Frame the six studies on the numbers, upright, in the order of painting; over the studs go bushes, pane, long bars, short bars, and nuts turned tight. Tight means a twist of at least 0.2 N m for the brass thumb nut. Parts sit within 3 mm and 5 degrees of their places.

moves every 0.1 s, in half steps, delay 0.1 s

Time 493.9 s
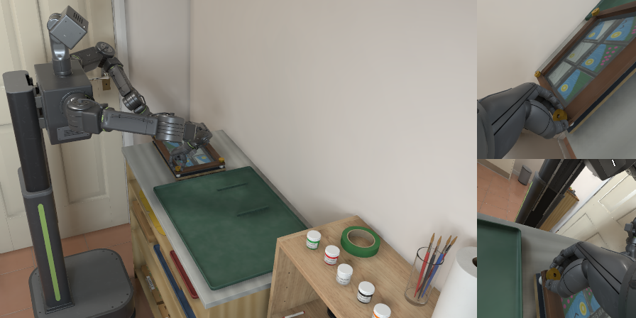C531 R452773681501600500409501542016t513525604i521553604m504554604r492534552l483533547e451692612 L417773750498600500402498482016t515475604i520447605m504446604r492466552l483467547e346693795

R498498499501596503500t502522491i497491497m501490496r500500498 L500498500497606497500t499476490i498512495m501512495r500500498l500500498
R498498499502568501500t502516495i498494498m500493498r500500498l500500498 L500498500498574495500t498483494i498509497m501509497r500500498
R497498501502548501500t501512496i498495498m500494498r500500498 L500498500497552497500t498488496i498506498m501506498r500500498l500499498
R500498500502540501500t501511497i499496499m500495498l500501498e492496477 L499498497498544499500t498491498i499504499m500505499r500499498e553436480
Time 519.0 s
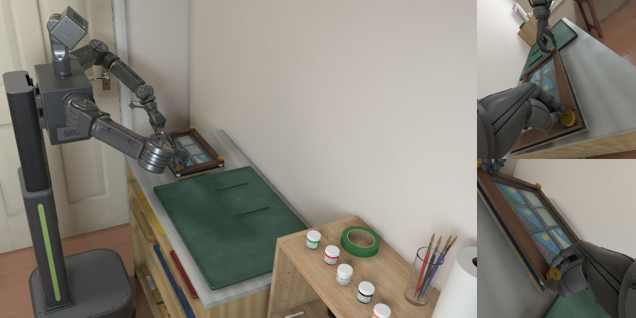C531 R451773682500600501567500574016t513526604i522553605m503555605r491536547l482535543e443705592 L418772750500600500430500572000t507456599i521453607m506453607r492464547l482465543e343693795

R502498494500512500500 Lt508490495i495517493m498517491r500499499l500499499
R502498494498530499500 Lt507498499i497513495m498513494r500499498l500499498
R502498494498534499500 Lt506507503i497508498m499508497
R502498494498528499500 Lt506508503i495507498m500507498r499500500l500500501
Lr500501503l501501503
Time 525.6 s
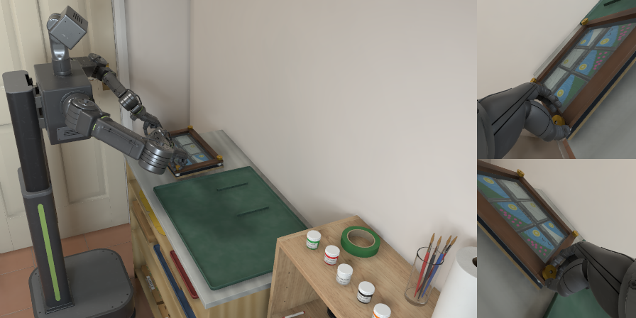C531 R452773681500600500579500562013t515525604i521558606m504543601r491536547l482535543e443707594 L414772748500600500405500468033t513483605i520438605m505438605r492466555l482467550e340709793

Rt500499500i499502500m500503501
Rt499498500i499502500m500504501
Rt499495499i500504499m500509501r500500501l500500501
Rt498494500m501514503r500499504l500499503
Ri500501499m501516503r500499503l501498503
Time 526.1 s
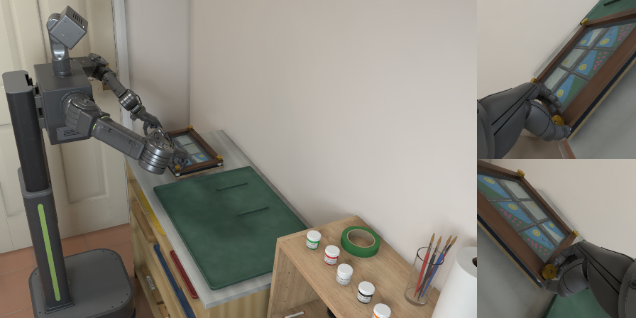C531 R452773681500600500579500562021t515522604i521562606m504550602r491536547l482535543e443707594 L414772748500600500405500468033t513483605i520438605m505438605r492466555l482467550e340709793

Ri499499500m501510502r500499505l500499503
Rt499499500m500503501r500500503
R497500501r500501503l500500501 L495500502
R498500506i500499500m500499501r500500502l501500501 L493500508
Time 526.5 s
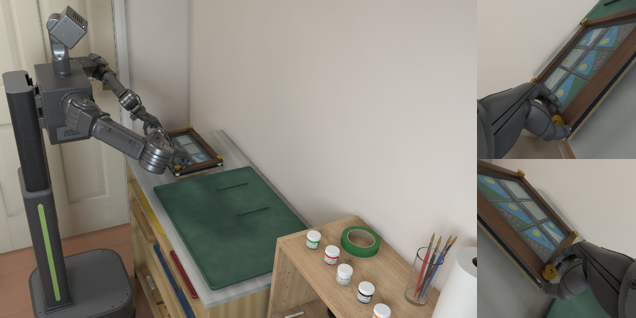C531 R452773681500600500579500562031t513518604i520562605m505562605r491535552l481534547e443707594 L414772748500600500405500468033t513483605i520438605m505438605r492466555l482467550e340709793

R496500509l501500501 L491500512
R496498509l500500501 L491502514
R497498507r500499501l500500501 L492500510
Rl500500501
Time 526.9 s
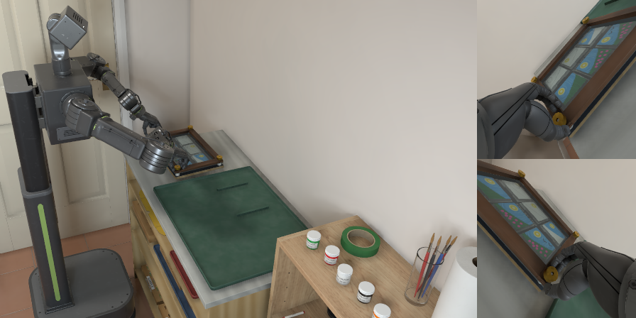C531 R451773682500600500579500562030t513518604i520561605m505561605r491535554l482533548e444708595 L413772749500600500405500468033t513483605i520438605m505438605r492466555l482467550e339709794

Rl500500501
Rr500500501l500500501
L498500499
Rl501500501
Rt500504500i500495500m500495500 Lt500494500i500504500m500505500
R496500499
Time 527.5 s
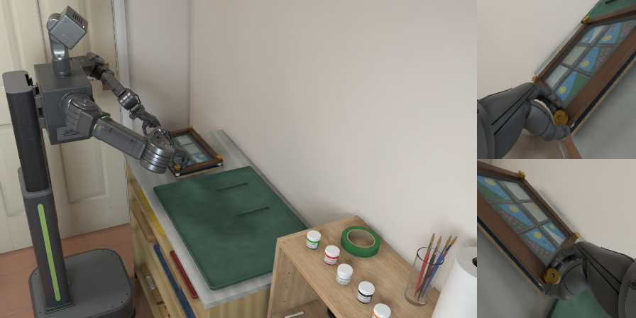C531 R451773683500600500579500562030t513518604i520561605m505561605r491534556l482533549e444708596 L413772750500600500405500468033t513483605i520438605m505438605r492466555l482467550e338709794

Rt500504500i500495500m500495500 L497500501
Rt500499500i500495500m500495500 Li500504500m500505500
Ri500495500m500495500 Lt500500499
Ri500500499m500495500 Li500504500m500505500
